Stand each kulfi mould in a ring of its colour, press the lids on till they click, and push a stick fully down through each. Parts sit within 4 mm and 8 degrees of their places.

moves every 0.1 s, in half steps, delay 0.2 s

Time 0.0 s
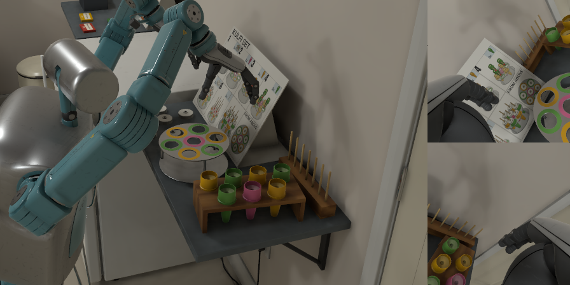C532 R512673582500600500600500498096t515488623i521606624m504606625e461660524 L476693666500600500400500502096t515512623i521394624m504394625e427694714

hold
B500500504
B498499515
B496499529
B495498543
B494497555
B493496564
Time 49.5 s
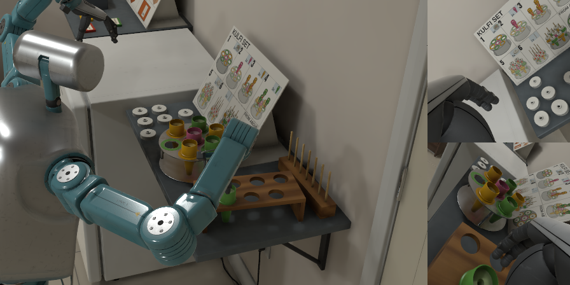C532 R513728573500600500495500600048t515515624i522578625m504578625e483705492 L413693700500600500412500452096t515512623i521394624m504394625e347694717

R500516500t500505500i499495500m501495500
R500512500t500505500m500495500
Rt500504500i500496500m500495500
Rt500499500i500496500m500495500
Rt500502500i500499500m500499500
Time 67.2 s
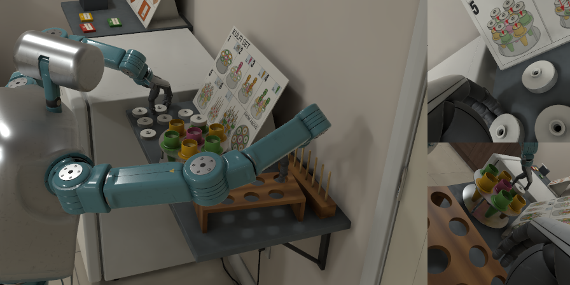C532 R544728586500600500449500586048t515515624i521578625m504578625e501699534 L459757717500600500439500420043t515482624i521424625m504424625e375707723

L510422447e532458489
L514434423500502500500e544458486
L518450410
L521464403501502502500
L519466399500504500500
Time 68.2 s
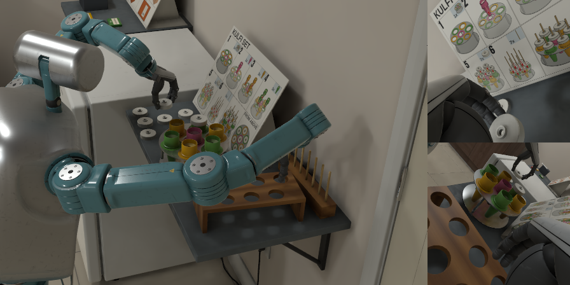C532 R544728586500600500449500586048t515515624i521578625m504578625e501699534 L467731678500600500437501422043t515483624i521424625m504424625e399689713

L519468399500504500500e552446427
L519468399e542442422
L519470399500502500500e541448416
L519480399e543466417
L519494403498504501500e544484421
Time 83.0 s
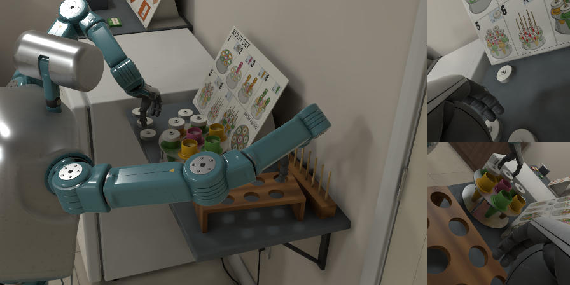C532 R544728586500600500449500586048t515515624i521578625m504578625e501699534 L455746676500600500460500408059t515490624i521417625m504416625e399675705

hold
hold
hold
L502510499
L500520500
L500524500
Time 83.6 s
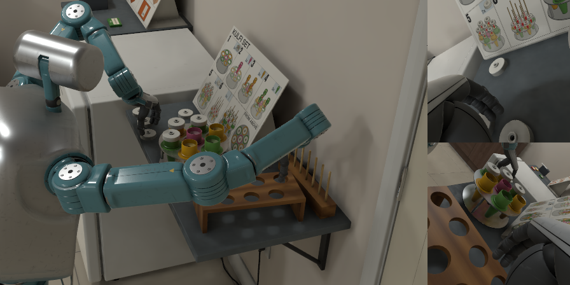C532 R544728586500600500449500586048t515515624i521578625m504578625e501699534 L454752677500600500457500410059t515490624i521417625m504416625e400679707

L500522500t500497500i500503500m500503500
L500518500t500494500i500505500m500505500
L500512500i500505500m500505500
Lt500495500i500505500m500505500
L500502500t500496500i500505500m500505500
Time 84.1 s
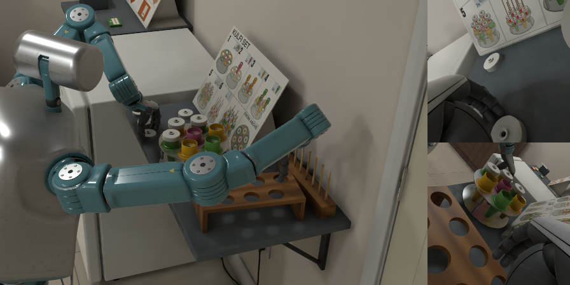C532 R544728586500600500449500586048t515515624i521578625m504578625e501699534 L454757677500600500457500410054t515488624i521419625m504419625e402682707

Lt500501500i501500500m500505500
Lt500497500i500502500m500501500
Lt501488498i500507499m500503499
Lt501478496i499513498m500505498
Lt501477495i499513497m500507498
Lt501477495i499515497m500509498
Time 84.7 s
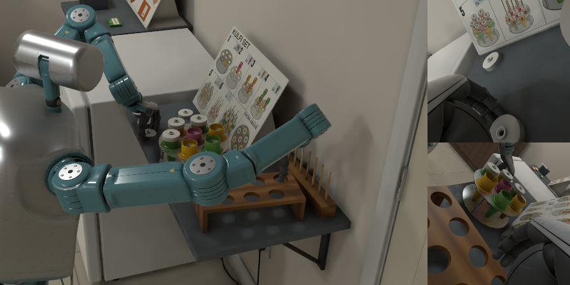C532 R544728586500600500449500586048t515515624i521578625m504578625e501699534 L454758677500600500457500410046t515484624i521424625m504423625e403682708

hold
hold
L500472500e488480495
L502440499
L509410493500502500500
L518396489
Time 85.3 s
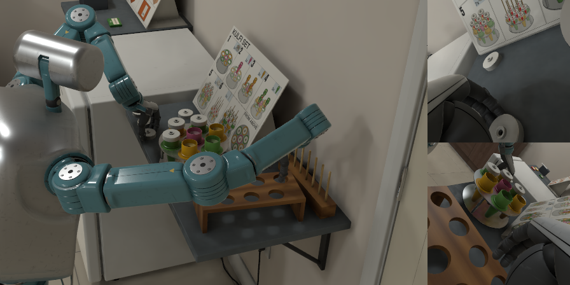C532 R544728586500600500449500586048t515515624i521578625m504578625e501699534 L454756677500600500457500409044t515483624i521424625m504424625e402681707

L534394480501506502500e492454471
L548404472501508502500e511458459
L566422461500510500500e533468453
L582442452500512500500e552480448
L593464445500514500500e567492442
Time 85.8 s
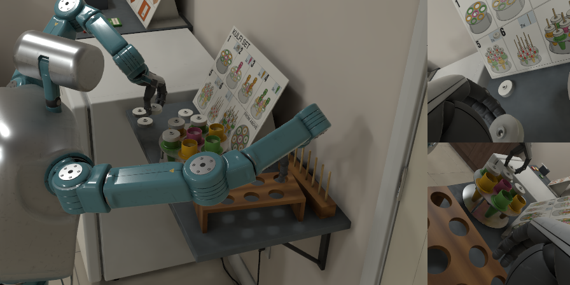C532 R544728586500600500449500586048t515515624i521578625m504578625e501699534 L461731673500600500454500411044t515483624i521424625m504424625e398670701

L598482441500516500500e572502438
L600496441499516498500e572512438
L600504441501516498500e571518434
L600510441501514498500e568526431
L596514444499514498500e565530428
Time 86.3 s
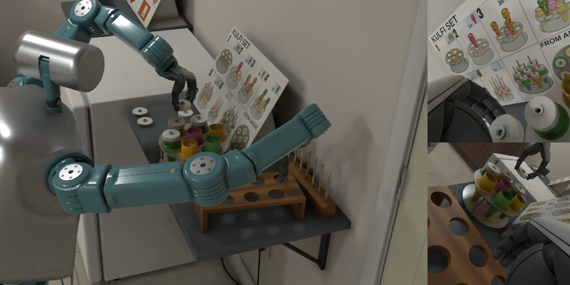C532 R544728586500600500449500586048t515515624i521578625m504578625e501699534 L484721658499600500443499418044t515483624i521424625m504424625e415668686

L579520455499512498500e551536446
L554522470501508496500e534532467
L527516486e519522486
L511508495499502498500
L502502499
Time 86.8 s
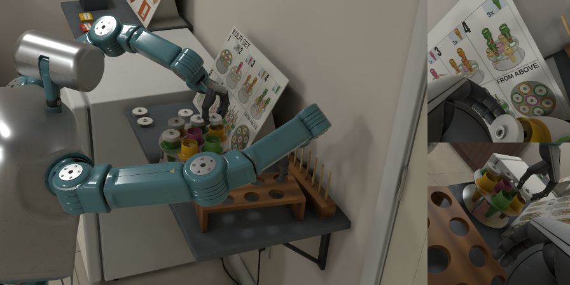C532 R544728586500600500449500586048t515515624i521578625m504578625e501699534 L506725646499600500435500424044t515483624i521424625m504424625e430676670

hold
hold
L500506500
L500510500e507512504
L500516500e508518508
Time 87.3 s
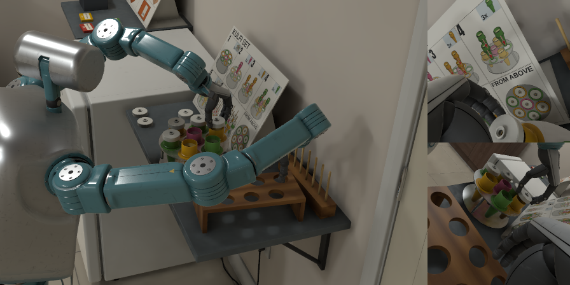C532 R544728586500600500449500586048t515515624i521578625m504578625e501700534 L507726645500600500434500425044t515483624i521424625m504424625e431677670

L500520500e510520507
L500522500e509522510
L500522500e507518509
L500522500e507520509
L500522500e508520508
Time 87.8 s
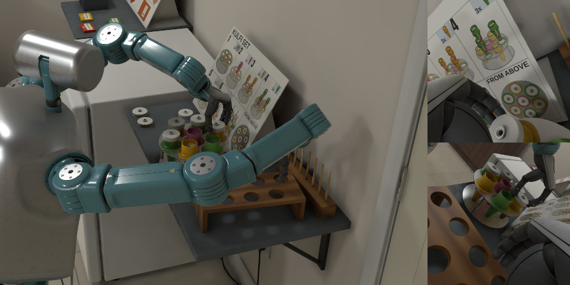C532 R544728586500600500449500586048t515515624i521578625m504578625e501699534 L507730645500600500434500425044t515483624i521424625m504424625e433681672

L500522500
hold
hold
L499502498e504508501
L499486498e504510501
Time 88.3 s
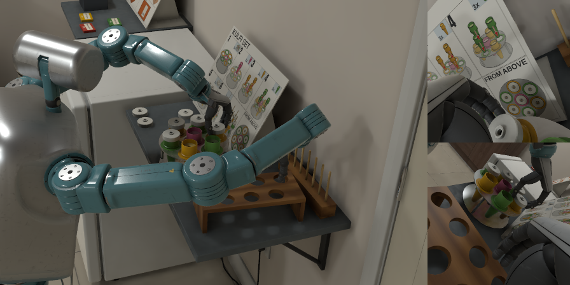C532 R544728586500600500449500586048t515515624i521578625m504578625e501699534 L507732645501600500434501425043t515483624i521425625m504424625e434684673

L500486500e504506501
L500488500e498504501
hold
hold
hold
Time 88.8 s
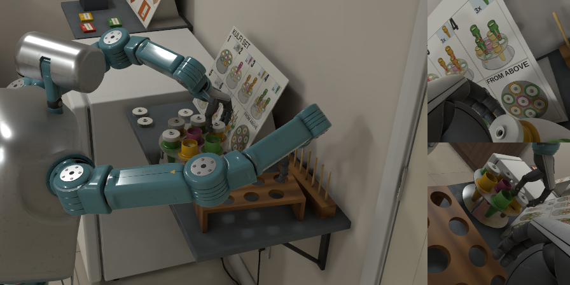C532 R544728586500600500449500586048t515515624i521578625m504578625e501700534 L507730645500600500434500425044t515483624i521425625m504424625e434686673

hold
hold
hold
L500498500
hold
